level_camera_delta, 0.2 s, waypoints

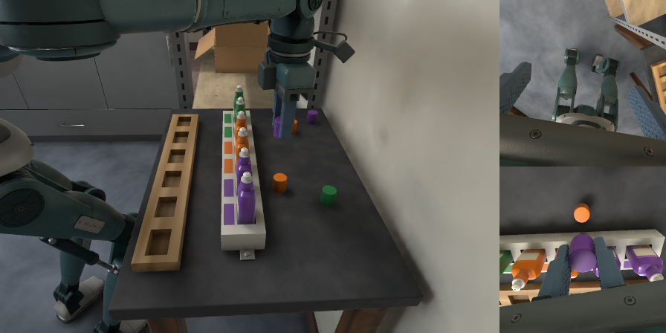R 64 270 477, 0 100 0, 24 0 -97, 27. L -421 -19 1006, 0 100 0, 83 0 -56, 110. Base. Camera 420, 2 60 80, 100 -3 0

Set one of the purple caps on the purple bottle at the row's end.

R476488456500503500492 L500500500 B500500500
